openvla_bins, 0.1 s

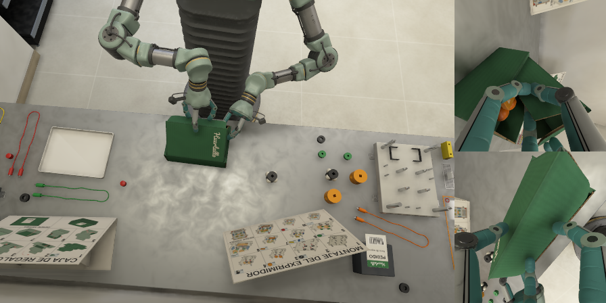R -108 -115 1041, -7 67 74, 11 -73 67, 74, tips 0 -45 146, 40 23 147, -39 22 146. L 5 -59 1100, -47 88 2, 41 24 -88, 0, tips 0 6 145, 6 -2 142, -9 -6 147. Base. Camera 1149, 2 -30 -95

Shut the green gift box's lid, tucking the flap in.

128 130 129 134 129 128 101 128 132 127 123 125 126 133 125 127 128 128 128 128 128 128 37 128 128 128 128 128 128 128 128 128 128 128 128
